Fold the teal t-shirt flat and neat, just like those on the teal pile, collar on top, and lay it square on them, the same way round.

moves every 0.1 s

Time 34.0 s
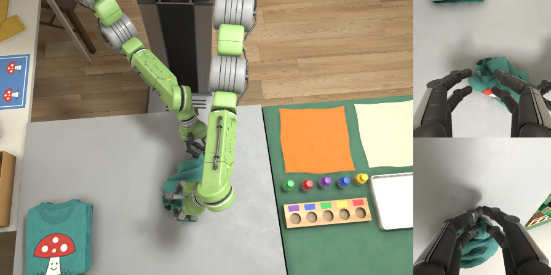C571 R497784331529585456595470504000t518496647i518505648m482508648r482491648e429726417 L480757282461592501503500600037t518527646i518474646m482474646r482526646e514692358

R498499502493500495500 L467525500499500498500
R498500502494500496500 L472522502
R499499502495500497500 L480515502
L490508501500499500500
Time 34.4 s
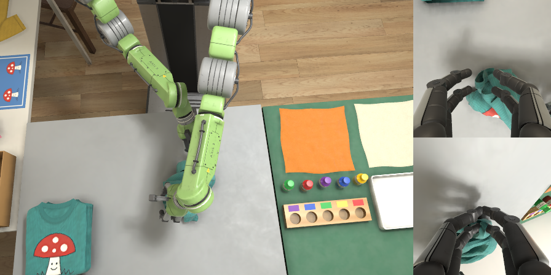C571 R496784331533580450594465506000t518496647i518505648m482508648r482491648e425727421 L470765282462593501503500600037t518527646i518474646m482474646r482526646e508691356

hold
hold
L501499502
hold
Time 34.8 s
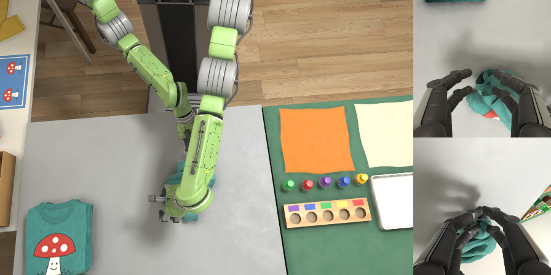C571 R497784332533579449594465507000t518496647i518505648m482508648r482491648e425727422 L469766282462593501502500600037t518527646i518474646m482474646r482526646e507691356

hold
hold
hold
R500500501
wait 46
L500506501
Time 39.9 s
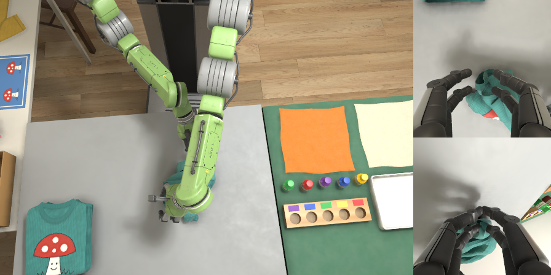C571 R496784332533579449594465507000t518496647i518505648m482508648r482491648e425727422 L469766282462593501502500600037t518527646i518474646m482474646r482526646e507691356

L501514500
L501518499
L500518498
L500516498499500499500
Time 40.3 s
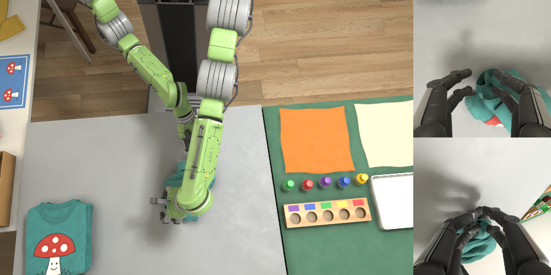C571 R496784332533579449594465507000t518496647i518505648m482508648r482491648e425727421 L469774281462593502503499600037t518527646i518474646m482474646r482526646e507688352

L501510501
hold
L501500503
R501499502
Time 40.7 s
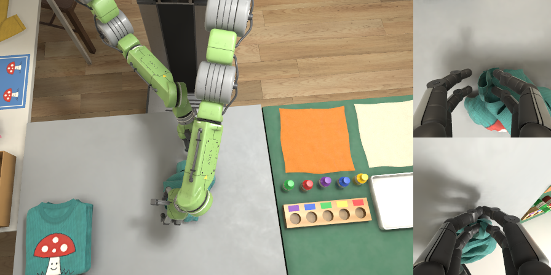C571 R496784332533579449594465507000t518496647i518505648m482508648r482491648e425727422 L469777281463593501503500600037t518527646i518474646m482474646r482526646e506685349

hold
hold
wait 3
Lt500497500i500502500m500502500r500498500
Lt500495500i500504500m500504500r500496500
